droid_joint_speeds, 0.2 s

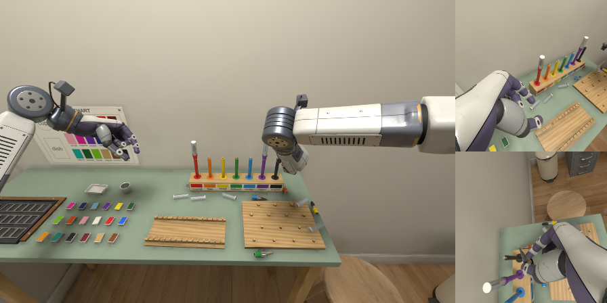R joints 115 29 -116 98 74 -85 -162, 647 -174 210, 76 15 -63, -23 -84 -49, 2, tips 15 35 125, 16 58 126, 6 45 65, -10 42 58, -21 41 53. L joints 61 49 -26 83 94 -90 21, 585 280 262, -26 -56 -78, -95 31 8, 13, tips 15 -27 124, 15 -66 126, 6 -43 74, -10 -40 66, -21 -39 60. Torso joints 626. Base. Camera 139 1 558, 84 1 -55, 1 -100 0

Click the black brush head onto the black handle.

[-0.03, -0.21, -0.24, -0.13, -0.45, -0.01, -0.21, 1.00, -0.001, 0.004, -0.003, 0.000, 0.005, 0.005, 0.000, 0.000, 0.000, 0.000, 0.000, 0.000, 0.000, 0.000, 0.000, 0.00, 0.00, 0.00, 0.00, 0.00, 0.00, 0.00, 0.86, 0.000, 0.000, 0.000, 0.000, 0.000, 0.000, 0.000, 0.000, 0.000, 0.000, 0.000, 0.000, 0.000, 0.000, 0.000, 0.000, 0.000, 0.000, 0.00]
